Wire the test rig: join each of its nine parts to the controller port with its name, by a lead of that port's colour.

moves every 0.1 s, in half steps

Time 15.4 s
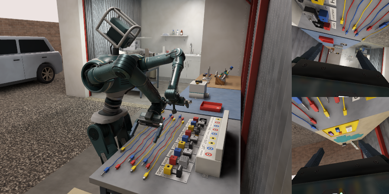C515 R496610464462556426589500454110e478527467 L557610585537556574411500545110e552528598

B534497520
B524498514
B511498506
hold
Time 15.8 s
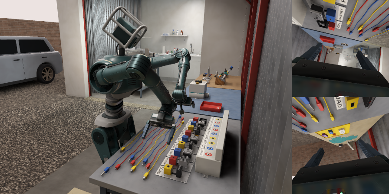C515 R510610461465556425591500458110e492527462 L566610584534556576409500541110e561528597

hold
hold
hold
hold
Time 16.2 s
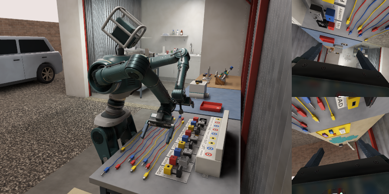C515 R509610461465556425591500458110e491527462 L565610584534556576409500541110e560528597

hold
hold
E488512
E469532
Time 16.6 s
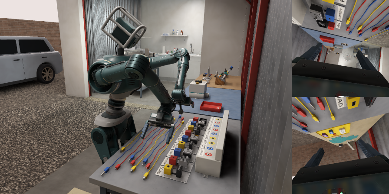C515 R509610461465556425591500458110e491527462 L565610584534556576409500541110e561528597

E452548
E453547
hold
hold
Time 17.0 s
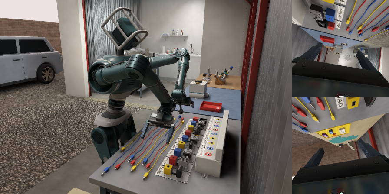C515 R509610461465556425591500458110e491527462 L565610584534556576409500541110e561528597

hold
hold
hold
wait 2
R498522501500500500460 L499522503500500500460
